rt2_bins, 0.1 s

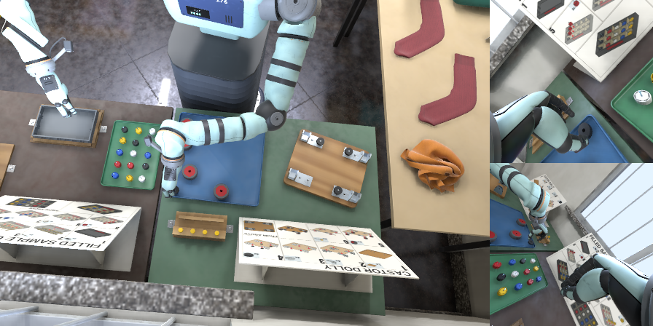R 470 -300 219, 14 10 -98, 81 57 17, 0, tips 12 34 104, 18 42 105, 4 41 105. L 572 -13 49, -1 0 -100, -99 -15 1, 23, tips 13 -14 104, 13 -65 105, 5 -36 62. Base. Camera 794 206 1065, -33 -2 -94, -22 97 6

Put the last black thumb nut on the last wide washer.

0 128 128 128 128 128 128 255 128 128 128 128 128 128 128 128 128 128 128 128 128 128 128 181 128 128 128 128 128 128 128 128 128 128 128 128
